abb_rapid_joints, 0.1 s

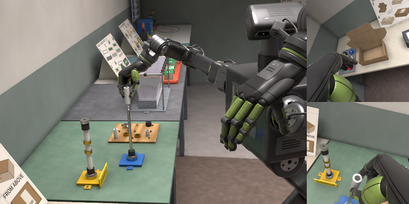R joints 108 89 -80 129 80 -78 80, 409 -326 286, 21 39 -90, 87 -50 -1, 5, tips 15 33 124, 16 61 124, 7 45 63, -10 42 56, -22 41 51. L joints 26 116 13 93 115 -90 9, 327 461 457, 0 0 -100, -100 0 0, 96, tips 15 12 123, 21 -106 124, 4 -106 125, -13 -107 122, -28 -104 102. Torso joints 356. Base. Camera 657 1010 757, -24 -91 -35, -96 27 -5
T_ROB_R: MoveAbsJ [107.8,89.1,-80.0,129.4,80.0,-77.7,80.5], vmax, fine, tool0;
T_ROB_R: g_MoveTo 4.7;
T_ROB_R: Set_thumb [15.4,33.3,123.6];
T_ROB_R: Set_index [15.6,60.9,124.3];
T_ROB_R: Set_middle [6.5,45.0,62.9];
T_ROB_R: Set_ring [-10.4,42.1,56.0];
T_ROB_R: Set_little [-21.7,41.3,51.1];
T_ROB_L: MoveAbsJ [26.3,115.8,13.4,93.4,115.4,-90.0,8.8], vmax, fine, tool0;
T_ROB_L: g_MoveTo 96.0;
T_ROB_L: Set_thumb [15.0,12.0,123.1];
T_ROB_L: Set_index [21.1,-105.7,124.2];
T_ROB_L: Set_middle [4.0,-106.2,125.3];
T_ROB_L: Set_ring [-12.6,-106.9,121.5];
T_ROB_L: Set_little [-28.2,-104.4,102.2];
Set_torso [355.9];
Set_base [0.0,0.0,0.0];

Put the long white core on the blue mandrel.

T_ROB_R: MoveAbsJ [106.3,90.1,-80.9,130.5,78.4,-75.7,81.0], vmax, fine, tool0;
T_ROB_R: g_MoveTo 0.0;
T_ROB_R: Set_thumb [16.7,51.7,116.6];
T_ROB_R: Set_index [18.4,43.2,117.5];
T_ROB_R: Set_middle [6.5,45.0,62.8];
T_ROB_R: Set_ring [-10.6,42.4,55.6];
T_ROB_R: Set_little [-21.1,40.6,51.2];
